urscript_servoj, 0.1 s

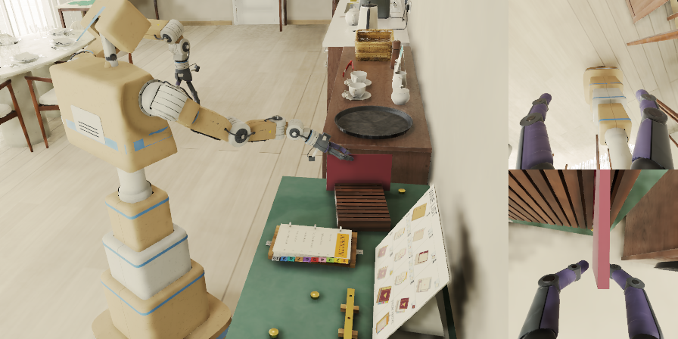R joints 48 6 9 37 45 -22 -94, 607 -576 156, 49 -73 -47, 80 60 -9, 13, tips 0 -15 146, 0 14 147. L joints 116 8 -103 89 -82 25 -100, 394 111 304, 0 0 -100, 0 -100 0, 126, tips 0 75 146, 0 -74 147. Torso joints 583. Base. Camera -790 -1430 1007, 63 61 -48, 68 -73 -6
servoj([0.8406, 0.0969, 0.1604, 0.6454, 0.7860, -0.3875, -1.6401]) # right
rq_move(230) # right
set_thumb([0.000, -0.015, 0.146]) # right
set_index([0.000, 0.014, 0.147]) # right
servoj([2.0264, 0.1376, -1.7904, 1.5501, -1.4270, 0.4448, -1.7460]) # left
rq_move(0) # left
set_thumb([0.000, 0.075, 0.146]) # left
set_index([0.000, -0.074, 0.147]) # left
set_torso([0.583])
set_base([0.000, 0.000, 0.0000])

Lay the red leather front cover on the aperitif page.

rq_move(250) # right
set_thumb([0.000, -0.009, 0.146]) # right
set_index([0.000, 0.009, 0.147]) # right
